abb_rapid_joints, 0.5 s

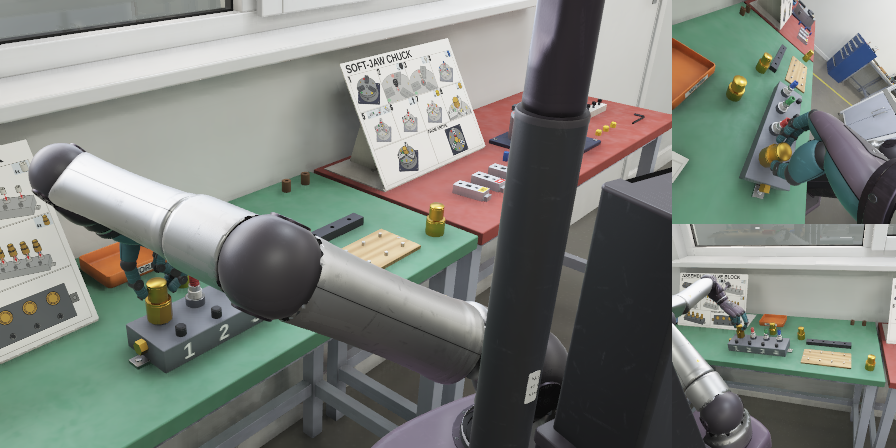R joints -77 58 -70 62 17 97 100, 489 306 99, 0 1 -100, 15 -99 -1, 28, tips 16 25 125, 24 67 126, 7 69 125, -10 43 56, -22 41 51. Torso joints 468. Base. Camera -397 541 644, 77 -47 -44, -51 -86 2
MoveAbsJ [-76.5,57.8,-70.0,61.8,16.8,97.0,99.9], vmax, fine, tool0;
g_MoveTo 27.9;
Set_thumb [15.7,25.1,124.7];
Set_index [23.8,67.3,125.5];
Set_middle [6.6,68.7,124.6];
Set_ring [-9.7,43.4,55.7];
Set_little [-22.0,41.4,51.1];
Set_torso [468.5];
Set_base [0.0,0.0,0.0];

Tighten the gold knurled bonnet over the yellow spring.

MoveAbsJ [-89.6,34.0,-63.0,93.1,2.7,44.5,50.1], vmax, fine, tool0;
g_MoveTo 31.5;
Set_thumb [15.2,23.6,124.7];
Set_index [23.8,69.8,125.5];
Set_middle [6.6,70.2,125.6];
Set_ring [-9.7,40.6,62.4];
Set_little [-21.0,39.4,55.6];
Set_base [0.0,-0.1,0.0];
